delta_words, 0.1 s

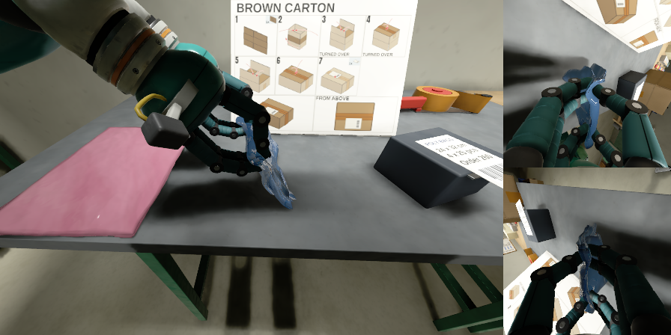R 4 148 197, 66 74 12, -73 67 -14, 0, tips 0 -12 145, 12 5 146, -12 5 146. L -17 152 293, 65 75 12, 74 -66 13, 0, tips 0 15 144, 12 1 145, -12 2 145. Base. Head -7 40. Camera 235, 0 65 76, 100 0 0

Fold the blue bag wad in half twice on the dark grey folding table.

R left 8 down 3 near 2 tipaway 0t500525486i500481490m500481490 L left 8 down 3 near 1 tipaway 0t500478489i500516491m500516491 B500500500 E501500
